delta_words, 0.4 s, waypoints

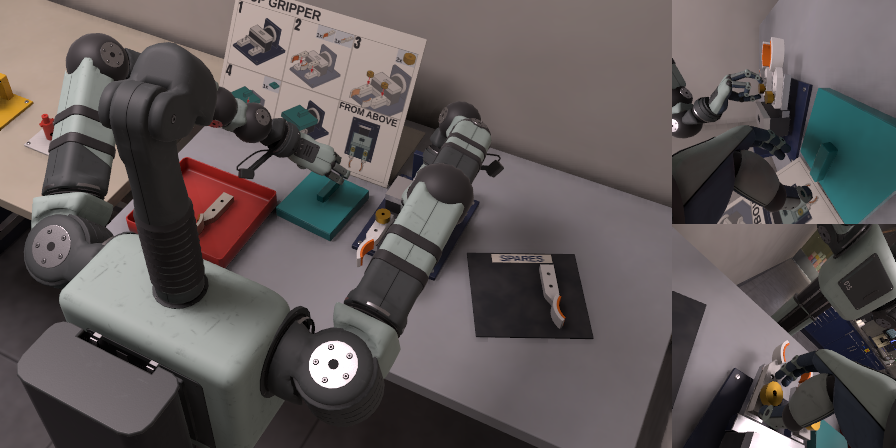R 148 1087 1003, 1 100 0, -69 1 -72, 36, tips 13 15 105, 20 63 106, 6 64 105, -8 34 55. L -24 1089 1149, 28 81 51, -88 0 48, 47, tips 13 -9 104, 20 -69 105, 6 -69 105, -9 -34 55. Base. Camera 1173, 0 73 68, 100 1 0

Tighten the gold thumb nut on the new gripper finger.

R down 4 close 2t500502500i500498500m500498500r500500499 L away 1 open 1t500500500i500500500m500500500r500500500 B500500500
